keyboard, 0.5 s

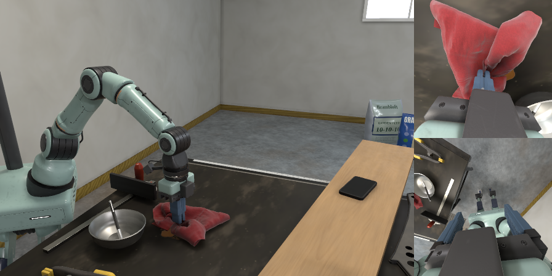R -578 198 734, 0 100 0, -97 0 -26, 94. L -82 521 840, 1 100 -1, -60 0 -80, 3. Camera 538, 0 33 95, 100 1 0

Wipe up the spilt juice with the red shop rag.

L> a22 s64 z2
